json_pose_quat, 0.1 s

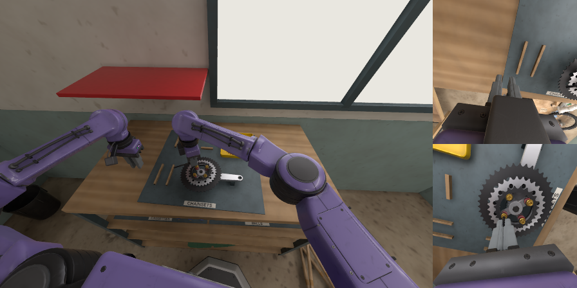R 469 193 106, 0 0 -100, -84 -54 0, 4. L 398 407 123, 0 0 -100, 13 -99 0, 16. Base. Head 13 46. Camera 129 18 597, 68 15 -72, 22 -98 0
{"right": {"position": [0.469, 0.193, 0.106], "rotation": [0.002, -0.876, 0.482, -0.001], "gripper": 0.004}, "left": {"position": [0.398, 0.407, 0.123], "rotation": [0.001, -0.998, -0.066, 0.001], "gripper": 0.016}, "base": [0.000, 0.000, 0.000], "head": [0.220, 0.800]}

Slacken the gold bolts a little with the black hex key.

{"right": {"position": [0.465, 0.189, 0.105], "rotation": [0.002, -0.969, 0.247, -0.001], "gripper": 0.000}, "left": {"position": [0.398, 0.406, 0.123]}, "head": [0.218, 0.801]}
